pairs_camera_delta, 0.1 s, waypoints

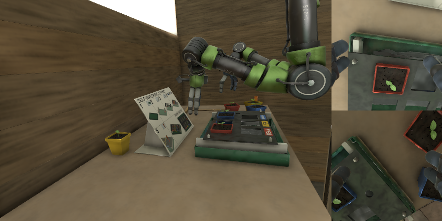R 376 -130 1116, -1 94 35, 82 -19 54, 97, tips 0 -58 146, 12 57 147, -12 57 146. L 128 -15 772, 1 95 31, 32 -29 90, 97, tips 0 57 146, 12 -56 147, -12 -56 147. Base. Camera 356, -9 -97 -22

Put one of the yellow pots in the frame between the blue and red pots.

R: position x=+1 y=+0 z=+0 rotation rx=+0.1 ry=-0.7 rz=-0.5 grip=+1 thumb thumb_x=+0 thumb_y=+0 thumb_z=+0 index index_x=+0 index_y=+1 index_z=+0 middle middle_x=+0 middle_y=+1 middle_z=+0 | L: position x=-54 y=-16 z=+1 rotation rx=+1.1 ry=-1.8 rz=+0.3 grip=+1 thumb thumb_x=+0 thumb_y=+0 thumb_z=+0 index index_x=+0 index_y=+0 index_z=+0 middle middle_x=+0 middle_y=+0 middle_z=+0 | base forward=+0 left=+0 turn_left=+0.0
